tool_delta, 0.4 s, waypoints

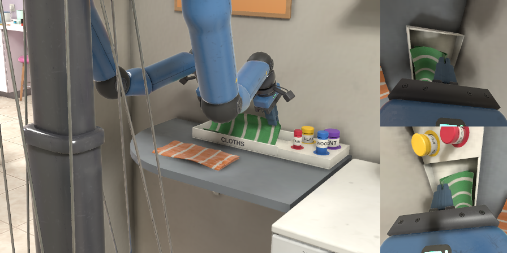R 269 470 1613, 28 87 39, -51 48 -71, 2. L 98 470 1735, 29 87 39, 52 -49 70, 2. Base. Camera 569, 0 29 96, 100 -1 0

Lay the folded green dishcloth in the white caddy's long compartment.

R502486571501501500498 L499516571499500500498 B500500500
